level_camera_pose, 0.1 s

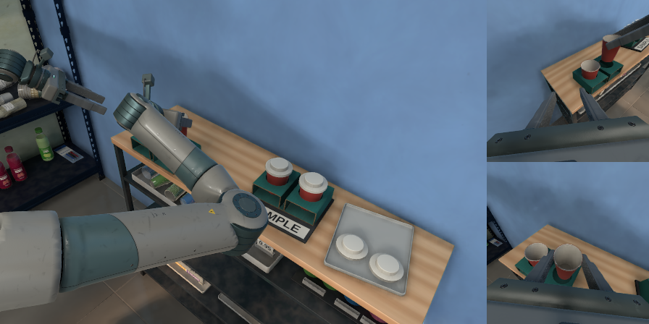R -164 575 892, 21 57 79, 97 0 -25, 66. L -417 595 998, 75 59 29, 36 0 -93, 60. Base. Camera 724, 4 63 78, 100 -6 0
R459644473521557579597500475066 L396649499575559529536500407060 B500500500

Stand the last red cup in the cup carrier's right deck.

R458645474521557579597500475065
